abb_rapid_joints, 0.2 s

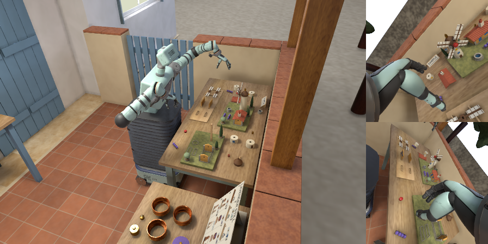R joints -29 86 89 143 155 -96 40, 263 -278 279, -2 0 -100, 74 67 -2, 30, tips 13 18 104, 20 61 106, 5 60 105. L joints 68 92 -19 114 119 -108 76, 500 333 302, 0 0 -100, -100 -1 0, 81, tips 13 10 103, 18 -89 104, 3 -90 105. Torso joints 161. Base. Camera 797 -1606 1231, -26 75 -60, 95 30 -4
T_ROB_R: MoveAbsJ [-28.9,85.9,89.2,143.3,155.3,-96.4,40.3], vmax, fine, tool0;
T_ROB_R: g_MoveTo 29.9;
T_ROB_R: Set_thumb [12.9,18.2,104.1];
T_ROB_R: Set_index [19.7,61.0,105.9];
T_ROB_R: Set_middle [5.1,60.5,105.3];
T_ROB_L: MoveAbsJ [68.4,91.7,-19.4,113.6,119.3,-107.7,76.4], vmax, fine, tool0;
T_ROB_L: g_MoveTo 80.6;
T_ROB_L: Set_thumb [12.8,10.3,103.3];
T_ROB_L: Set_index [17.8,-89.1,104.2];
T_ROB_L: Set_middle [3.4,-89.6,105.2];
Set_torso [160.8];
Set_base [0.0,0.0,0.0];

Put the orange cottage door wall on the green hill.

T_ROB_R: MoveAbsJ [-28.6,87.0,91.1,143.6,157.2,-96.5,42.4], vmax, fine, tool0;
T_ROB_R: g_MoveTo 30.4;
T_ROB_R: Set_thumb [12.2,17.6,103.9];
T_ROB_R: Set_index [19.7,60.9,105.9];
T_ROB_R: Set_middle [5.1,60.4,105.9];
